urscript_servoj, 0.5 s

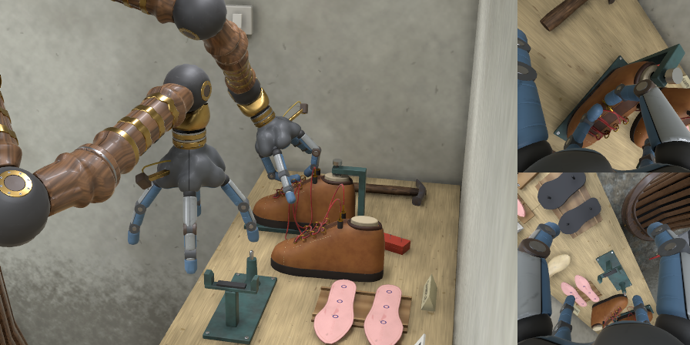R joints 73 61 -103 134 60 -101 -29, 467 -260 1074, 0 0 -100, 0 100 0, 195, tips 0 -110 179, 109 0 179, 0 109 179, -109 0 179. L joints -29 80 130 99 -31 -60 63, 722 342 920, 53 -9 -84, 81 -22 54, 13, tips 0 16 163, 146 0 157, 0 -16 163, -146 0 158. Torso joints 546. Base. Camera 549 -1653 1790, 3 92 -39, 100 -3 -1
servoj([1.2713, 1.0693, -1.7952, 2.3308, 1.0542, -1.7610, -0.5037]) # right
rq_move(0) # right
set_thumb([0.000, -0.110, 0.179]) # right
set_index([0.109, 0.000, 0.179]) # right
set_middle([0.000, 0.109, 0.179]) # right
set_ring([-0.109, 0.000, 0.179]) # right
servoj([-0.5101, 1.3930, 2.2708, 1.7326, -0.5368, -1.0437, 1.0980]) # left
rq_move(238) # left
set_thumb([0.000, 0.016, 0.163]) # left
set_index([0.146, 0.000, 0.157]) # left
set_middle([0.000, -0.016, 0.163]) # left
set_ring([-0.146, 0.000, 0.158]) # left
set_torso([0.546])
set_base([0.000, 0.000, 0.0000])

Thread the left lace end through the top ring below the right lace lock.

servoj([-0.5110, 1.3931, 2.2712, 1.7339, -0.5350, -1.0433, 1.0973]) # left
rq_move(255) # left
set_thumb([0.000, 0.008, 0.163]) # left
set_index([0.146, 0.000, 0.158]) # left
set_middle([0.000, -0.008, 0.162]) # left
set_base([0.000, 0.000, -0.0003])
